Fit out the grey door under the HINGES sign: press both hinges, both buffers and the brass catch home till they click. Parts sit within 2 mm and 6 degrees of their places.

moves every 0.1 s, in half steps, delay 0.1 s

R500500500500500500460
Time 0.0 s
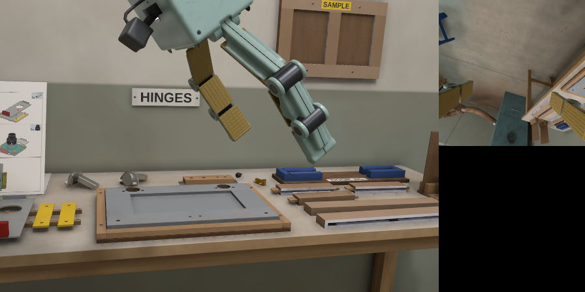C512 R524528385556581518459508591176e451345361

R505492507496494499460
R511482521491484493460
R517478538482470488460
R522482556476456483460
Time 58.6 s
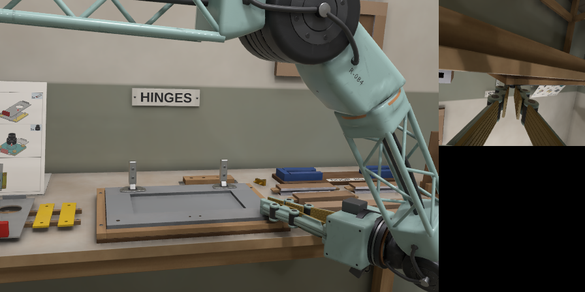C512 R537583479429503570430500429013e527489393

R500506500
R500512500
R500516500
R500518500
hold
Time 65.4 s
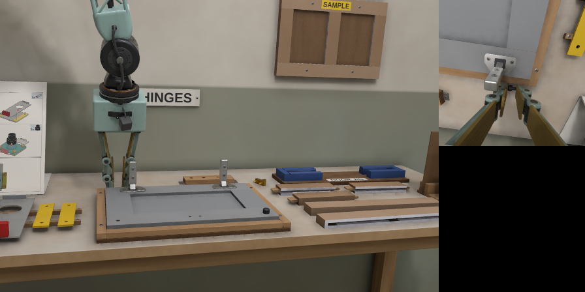C512 R443588524493597525404500473020e430398459

R500472500
R500452498
R502440498500498500500
R507416493498490500500
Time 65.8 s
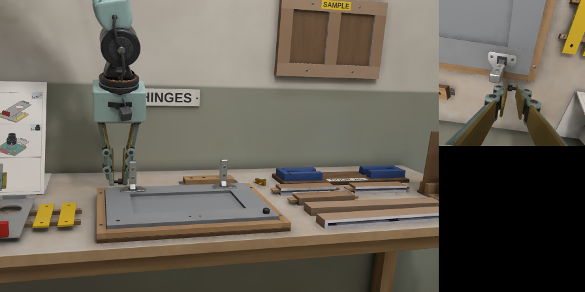C512 R443579524493596525404500472020e428391454

R517398490498482500500
R534392479498472502500
R548396469498462502500
R569412459498454502500
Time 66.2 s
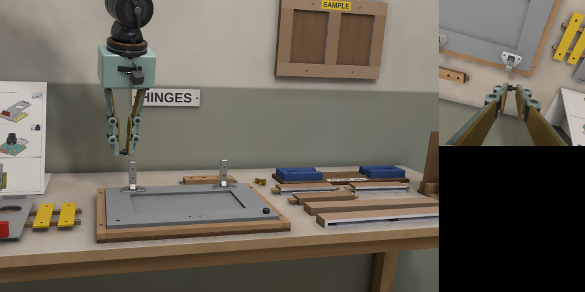C512 R450557520489596524411501454020e430377441

R582432449498452502500
R595462443498450502500
R600490436498448502500
R599524438498448500500
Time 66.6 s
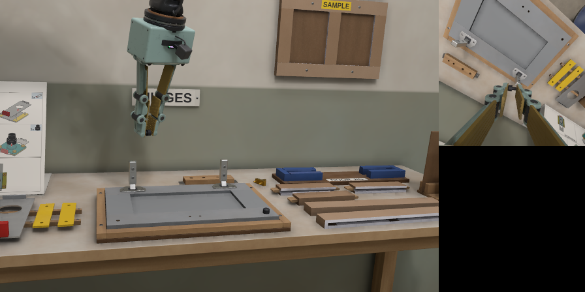C512 R468547508480596518433500426020e443375431

R593552441498450498500
R578578451498454498500
R563596459500458498500
R543604472499464496500
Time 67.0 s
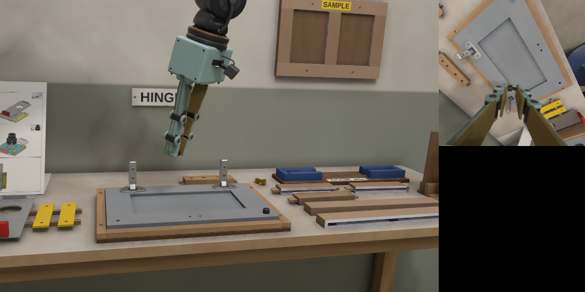C512 R486564497474596509465499406020e459388433

R526598484499474496500
R513578492499484496500
R506558497
R500538498
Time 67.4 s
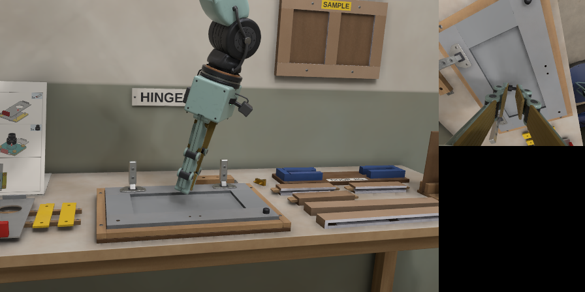C512 R489578495473596505475499403020e466401438

R500528500
R500520500
R500514500
R500508500
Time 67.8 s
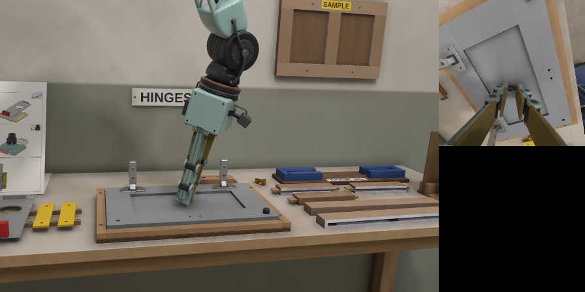C512 R489582495474596506475499403020e467404440

hold
hold
R500502500500498500524
hold
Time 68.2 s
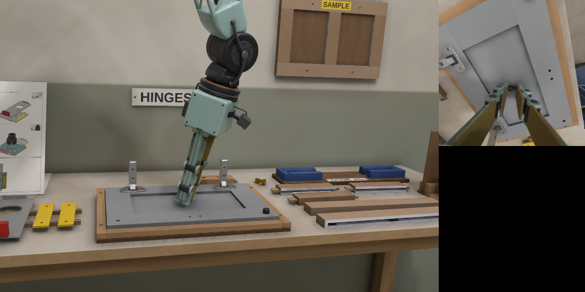C512 R489582495475597506475500403020e467403439

hold
hold
hold
hold
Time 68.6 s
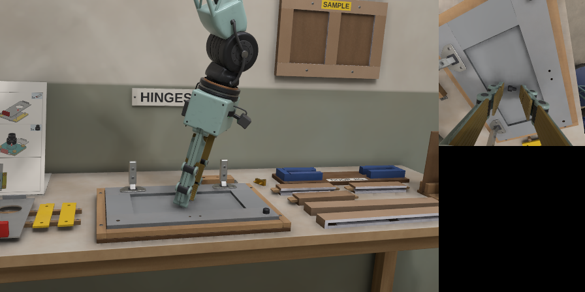C512 R489582495475597506475500403044e467403439

R498504500498508500500
R498502500496518499500
R498504502494530497500
R501504504492540497500
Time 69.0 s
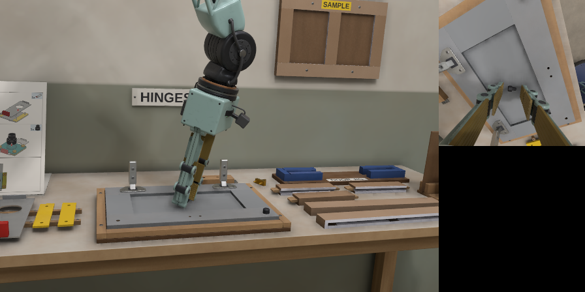C512 R489582496477597507464498407044e466402440

R503504504491548495500
R503504504489554495500
R501504504489558495500
R503504506489558493500
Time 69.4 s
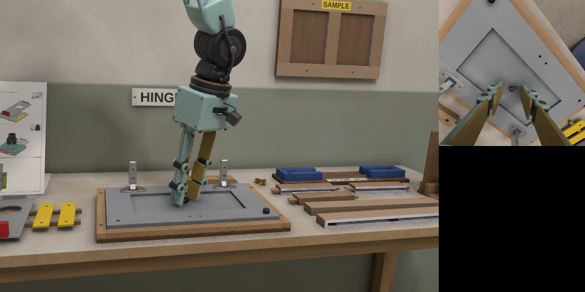C512 R489582497484598507432494427044e462400441

R503504504489556493500
R503504504489556493500
R503504504489554495500
R501502504489554495500
